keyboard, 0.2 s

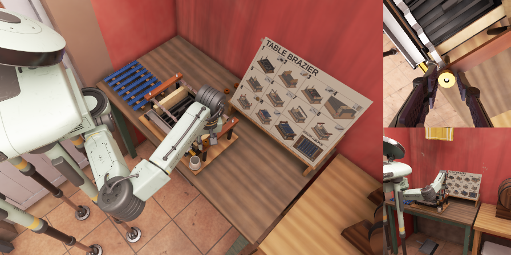R 53 852 482, 0 100 0, 98 0 19, 33. Base. Camera 1022, 0 84 54, 100 0 0

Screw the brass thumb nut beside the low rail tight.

> f1 w1 q22
